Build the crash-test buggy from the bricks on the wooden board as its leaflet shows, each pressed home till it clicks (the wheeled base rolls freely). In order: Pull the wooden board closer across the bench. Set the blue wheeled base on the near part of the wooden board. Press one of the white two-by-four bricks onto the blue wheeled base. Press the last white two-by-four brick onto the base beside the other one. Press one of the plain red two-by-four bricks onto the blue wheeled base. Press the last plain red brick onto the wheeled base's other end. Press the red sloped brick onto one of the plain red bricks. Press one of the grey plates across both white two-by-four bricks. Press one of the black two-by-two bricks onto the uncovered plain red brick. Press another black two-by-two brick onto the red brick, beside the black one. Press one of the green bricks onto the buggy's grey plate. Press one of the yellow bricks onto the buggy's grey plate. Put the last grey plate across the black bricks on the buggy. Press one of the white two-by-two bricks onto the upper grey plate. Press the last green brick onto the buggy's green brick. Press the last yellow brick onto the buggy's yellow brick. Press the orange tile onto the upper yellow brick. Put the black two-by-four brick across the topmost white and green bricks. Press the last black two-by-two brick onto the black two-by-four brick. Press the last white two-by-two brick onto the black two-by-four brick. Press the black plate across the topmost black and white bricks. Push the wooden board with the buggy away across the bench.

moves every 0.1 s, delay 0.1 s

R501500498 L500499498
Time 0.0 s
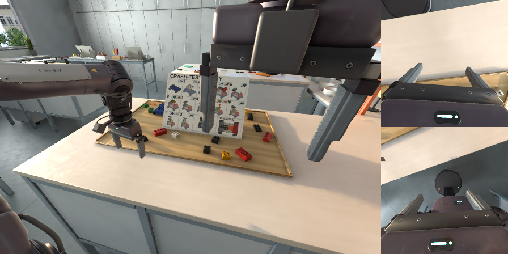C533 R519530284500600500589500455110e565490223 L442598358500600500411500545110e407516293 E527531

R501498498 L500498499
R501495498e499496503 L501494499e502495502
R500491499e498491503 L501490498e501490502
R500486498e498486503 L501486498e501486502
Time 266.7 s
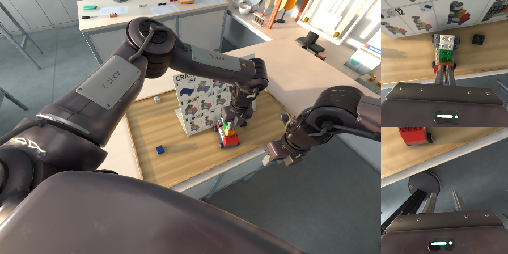C557 R571632296500600500599500516042e616535244 L544643341500600500598500518004e477544323 E524556

L498512499
L498515499
L498516499
hold
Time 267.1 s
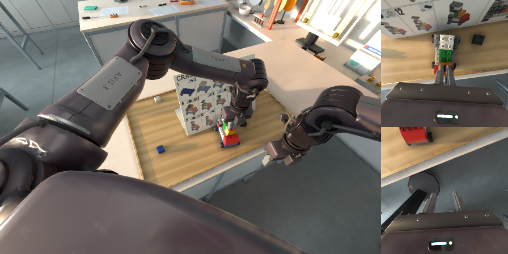C557 R572632297500600500599500516042e617536246 L544643342501600501598499518004e478545324 E524556

hold
L498509499
L498503499
L498496499
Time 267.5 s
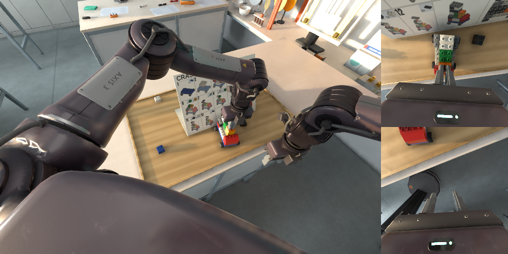C557 R572632297500600500599500516042e617536245 L544643342500600500598500518004e478545324 E524556

L498491498
L498490498
L498494497
hold
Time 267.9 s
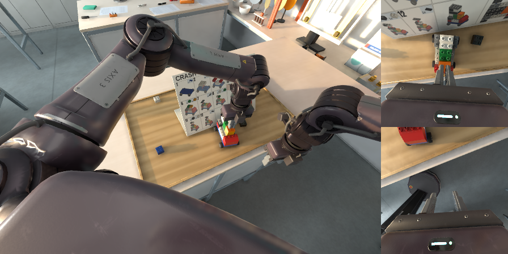C557 R571632296499600500599501516042e616535244 L543640340500600500598500518004e476543323 E524556

hold
hold
hold
L499500499
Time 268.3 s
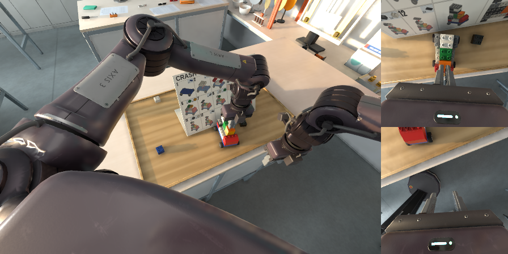C557 R571632296499600500599501516042e616535244 L544640341500600500598500518004e476543323 E524556

L499500499
hold
hold
L498494499
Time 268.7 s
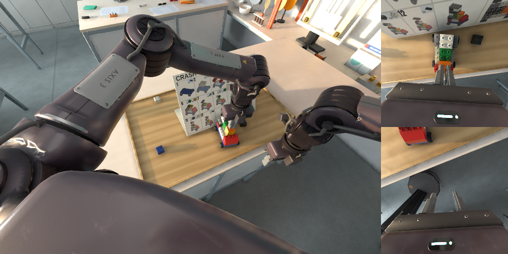C557 R571632296499600500599501516042e616535244 L544641341500600500598499518004e476543323 E524556

L498489499
L498489499
L498492499
hold
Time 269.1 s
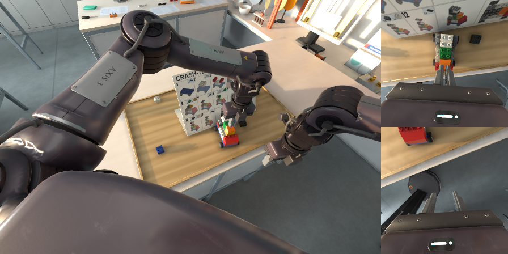C557 R571632296499600500599501516042e616535244 L544637340501600500598499518004e475541323 E524556

L499498500
hold
hold
B500500499
B504497489
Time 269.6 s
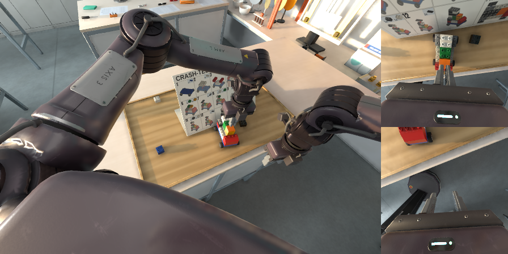C557 R571632296499600500599501516042e616535244 L544636341500600500598500518004e475541323 E524556

B509493472
L501500499 B514489455
B517487446
B518487446
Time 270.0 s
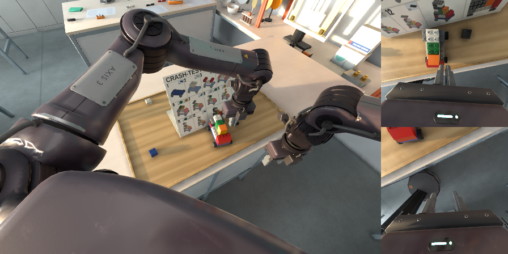C557 R572631296500600500599500516042e618535244 L545636341501600500598499518004e478541323 E524556

B515489454
B510493470
hold
hold
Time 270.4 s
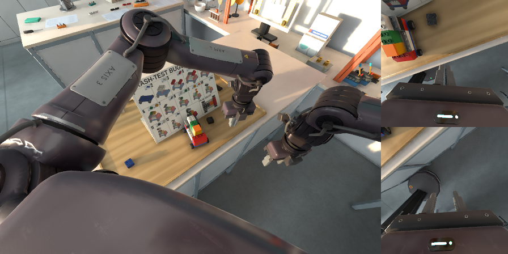C557 R570632296499600500599501516042e614535243 L543637340500600500598500518004e473540323 E524556

hold
hold
hold
hold
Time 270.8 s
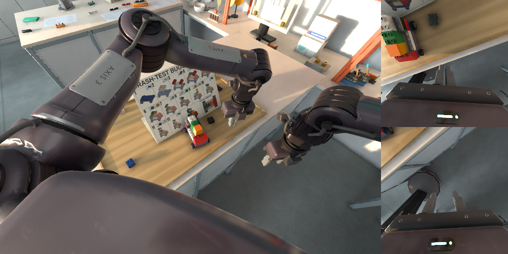C557 R572631296500600500599500516042e618535244 L544636341501600500598499518004e477541324 E524556

hold
hold
hold
hold
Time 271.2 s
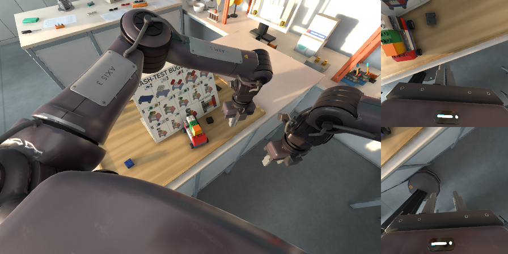C557 R571632296499600500599501516042e616535244 L543636341500600500598500518004e475541323 E524556

L494490505500499500540
L491480512500499500540
L487470519500498500540
L482463524500498500540e490479499
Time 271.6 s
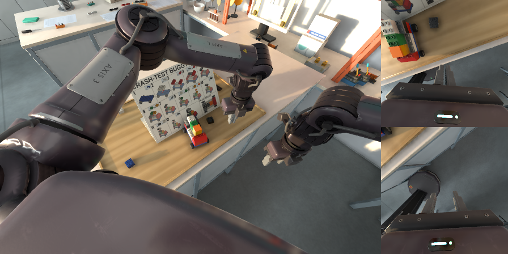C557 R571632296500600500599500516042e616535244 L542632343500600500598499519004e474538324 E524556

L478460526500497500540e489474497
L476461526500497500528e491474495
L474463527500497500500e492475494
L472464527500497500500e492478494
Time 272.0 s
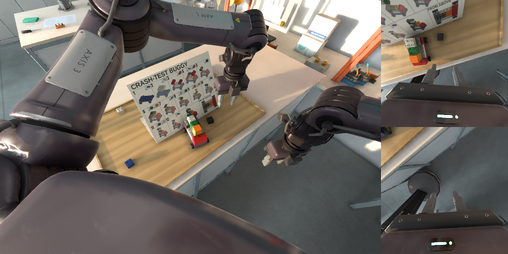C557 R571632296500600500599500516042e616535244 L534616355501600500597499523046e468527323 E524556

L469466526500497500500
L466469525500497500500
L463472525500496500500
L460475524500496500500e492486495
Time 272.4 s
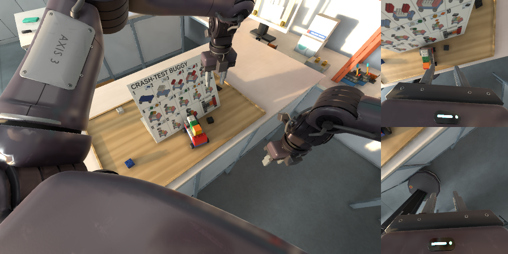C557 R571632296499600500599501516042e616535244 L521601367501600500596499527047e461519321 E524556

L457478523500497501500e493486494
L456481522500497501500e492492496
L455486520500497500500
L452489520500496500500
